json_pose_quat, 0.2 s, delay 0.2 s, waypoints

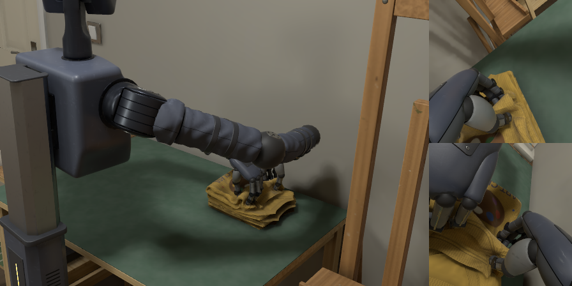R 601 -208 67, -1 3 -100, -5 100 3, 19, tips 15 27 125, 21 61 126, 4 62 126, -12 59 122, -28 61 109. L 467 -215 66, 0 2 -100, -16 99 2, 18, tips 14 -28 125, 21 -62 126, 4 -59 127, -13 -58 122, -28 -58 109. Base. Camera -672 -1185 858, 66 64 -38, 70 -71 3
{"right": {"position": [0.601, -0.208, 0.067], "rotation": [0.004, 0.026, -1.000, -0.013], "gripper": 0.019, "thumb": [0.015, 0.027, 0.125], "index": [0.021, 0.061, 0.126], "middle": [0.004, 0.062, 0.126], "ring": [-0.012, 0.059, 0.122], "little": [-0.028, 0.061, 0.109]}, "left": {"position": [0.467, -0.215, 0.066], "rotation": [0.001, -0.080, 0.997, 0.009], "gripper": 0.018, "thumb": [0.014, -0.028, 0.125], "index": [0.021, -0.062, 0.126], "middle": [0.004, -0.059, 0.127], "ring": [-0.013, -0.058, 0.122], "little": [-0.028, -0.058, 0.109]}, "base": [0.000, 0.000, 0.000]}

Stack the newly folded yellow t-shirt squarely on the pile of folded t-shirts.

{"right": {"position": [0.603, -0.213, 0.067], "gripper": 0.001, "thumb": [0.015, 0.031, 0.124], "index": [0.021, 0.050, 0.125], "middle": [0.004, 0.052, 0.125], "ring": [-0.012, 0.050, 0.122], "little": [-0.028, 0.053, 0.109]}, "left": {"position": [0.467, -0.218, 0.066], "rotation": [0.001, -0.079, 0.997, 0.015], "gripper": 0.001, "thumb": [0.015, -0.031, 0.124], "index": [0.021, -0.051, 0.126], "middle": [0.004, -0.049, 0.125], "ring": [-0.012, -0.047, 0.122], "little": [-0.027, -0.050, 0.109]}}
